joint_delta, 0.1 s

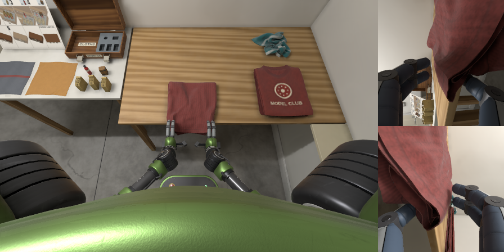R joints -37 -25 93 -39 -39 62, 436 -114 27, 99 -1 -14, 14 0 99, 34, tips 0 -26 146, 12 25 147, -12 25 147. L joints -40 -23 92 -40 -42 64, 440 93 28, 99 -1 -15, -15 0 -99, 34, tips 0 26 145, 12 -25 147, -12 -25 147. Torso joints 706. Base. Head 0 68. Camera 88 0 886, 37 0 -93, 0 -100 0

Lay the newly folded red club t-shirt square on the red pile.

R499502493493504507499t500501500i500500500m500500500 L498501493489505512500t500500500i500500500m500501500 E500499
